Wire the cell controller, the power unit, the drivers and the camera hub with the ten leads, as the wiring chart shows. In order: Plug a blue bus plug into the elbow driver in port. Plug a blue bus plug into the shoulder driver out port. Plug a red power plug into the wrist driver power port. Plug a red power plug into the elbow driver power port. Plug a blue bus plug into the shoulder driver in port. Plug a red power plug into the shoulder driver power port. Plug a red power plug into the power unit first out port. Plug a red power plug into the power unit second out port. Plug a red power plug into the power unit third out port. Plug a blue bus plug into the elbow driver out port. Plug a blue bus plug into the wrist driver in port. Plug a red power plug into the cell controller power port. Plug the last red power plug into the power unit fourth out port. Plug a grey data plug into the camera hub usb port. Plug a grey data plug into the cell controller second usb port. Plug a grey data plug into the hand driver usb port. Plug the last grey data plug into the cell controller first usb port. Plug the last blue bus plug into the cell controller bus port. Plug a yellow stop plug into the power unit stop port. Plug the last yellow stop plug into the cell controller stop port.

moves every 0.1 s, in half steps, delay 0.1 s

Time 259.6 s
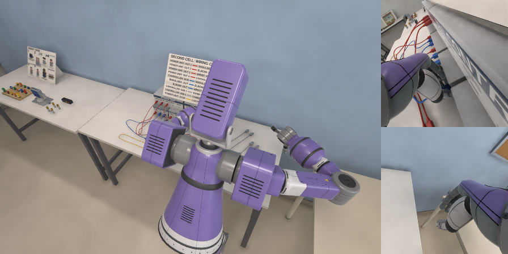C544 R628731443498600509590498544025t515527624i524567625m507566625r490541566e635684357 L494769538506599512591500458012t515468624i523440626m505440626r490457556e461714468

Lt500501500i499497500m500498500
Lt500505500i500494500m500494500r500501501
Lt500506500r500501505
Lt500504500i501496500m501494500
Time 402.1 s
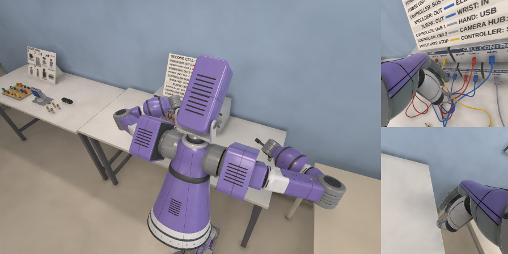C544 R607744440496599511585498553022t515528624i524566626m507565625r490541566e619682354 L475731519509600504523502403025t515473625i523433626m506433625r490460566e405692466

B500514500
B499516500
B499518500
R500500500 B500521500
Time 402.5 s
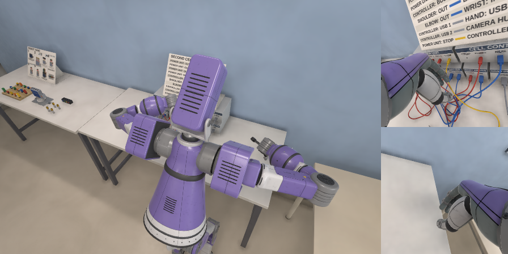C544 R602745442496599511585498553022t515528624i524566626m507565625r490541566e613682356 L470731521509600504523502403025t515473625i523433626m506433625r490460566e399692469

B500522500
B500524500
B500525500
B500527501
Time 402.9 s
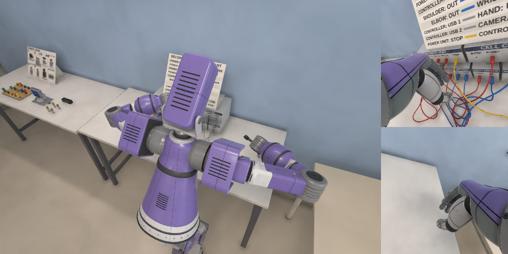C544 R593744446496599511585498553022t515528624i524566625m507565625r490541566e604682361 L461731525509600504523502403025t515473625i523433626m506433625r490460566e390692473

B499529501
B499530500
B500531500
B500533500
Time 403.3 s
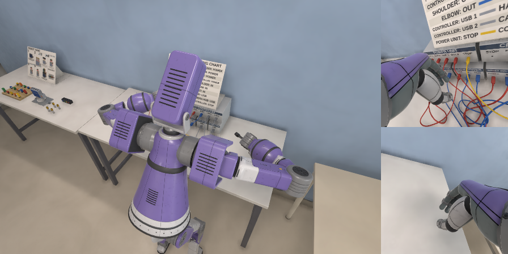C544 R582744452496599511584498553022t515528624i524566625m507565625r490541566e592682366 L449731530509600504523502403025t515473625i523433626m506433625r490460566e378692479

B500534500
B499535500
B499536500
B500537500
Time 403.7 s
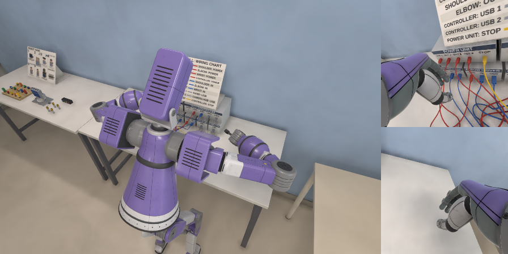C544 R568745458496599511584498553022t515528624i524566625m507565625r490541566e578682372 L436731536509600504523502403025t515473625i523433626m506433625r490460566e365692485

B500538500
B500539500
B499539501
B499540501
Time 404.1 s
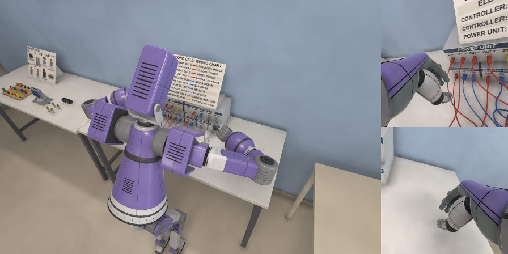C544 R553745465496599511584498553022t515528624i524566625m507565625r490541566e563682379 L421731543509600504523502403025t515473625i523433626m506433625r490460566e349692492

B499540500
B500541500
B500542500
B500542500
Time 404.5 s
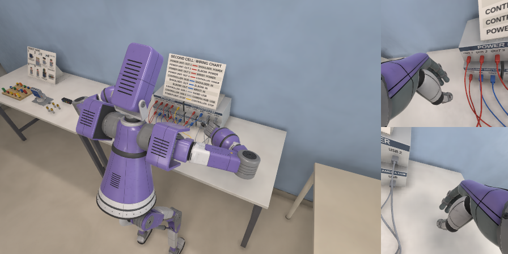C544 R537744472496599511584498554022t515528624i524566625m507565625r490541566e547682387 L405731550509600504523502403025t515473625i523433626m506433625r490460566e333692499

B499542500
B499542500
B500541500
B500540500
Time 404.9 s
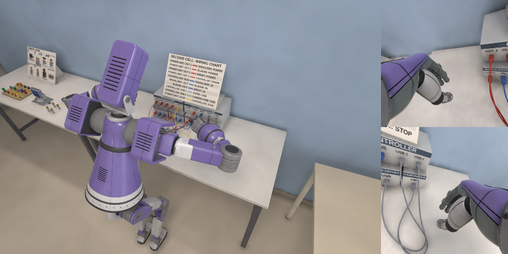C544 R521744479496599511584498554022t515528624i524566626m507565625r490541566e531682394 L388731558509600504523502403025t515473625i523433626m506433625r490460566e317692506

B500540501
B499540501
B499540500
B499540500
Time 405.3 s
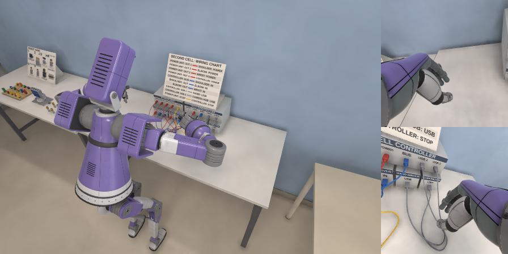C544 R506745487496599511584498554022t515528624i524566625m507565625r490541566e516682401 L373731565509600504523502403025t515473625i523433626m506433625r490460566e302692513

B500539500
B500538500
B500536500
B499535500
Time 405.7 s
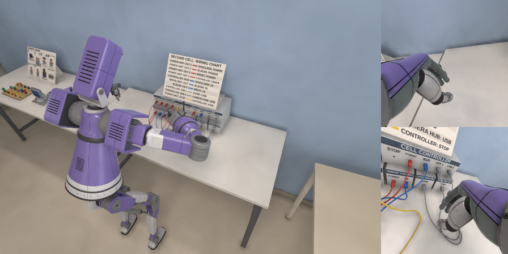C544 R490744494496599511584498554022t515528624i524566625m507565625r490541566e501682408 L358731572509600504523502403025t515473625i523433626m506433625r490460566e287692520

B499533500
B500533500
B500532501
B500530501
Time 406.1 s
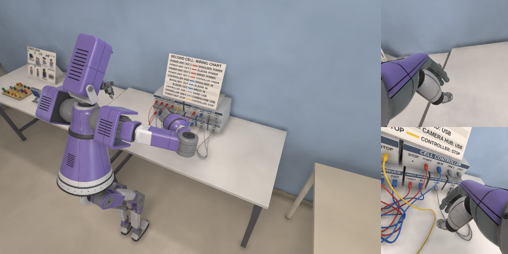C544 R477744499496599511584498554022t515528624i524566625m507565625r490541566e488682414 L345731578509600504523502403025t515473625i523433626m506433625r490460566e274692526

B500528500
B500527500
B499525500
B499523500
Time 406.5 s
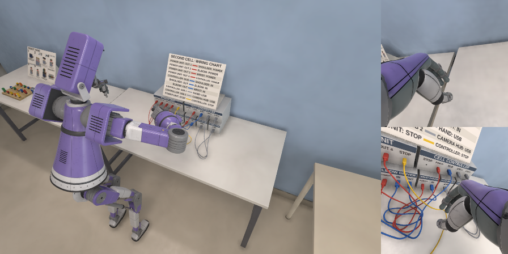C544 R467744505496599511584498554022t515528624i524566625m507565625r490541566e478682419 L334731583509600504524502403025t515473625i523433626m506433625r490460566e263692530

B500522500
B500520500
B500518500
B500515500
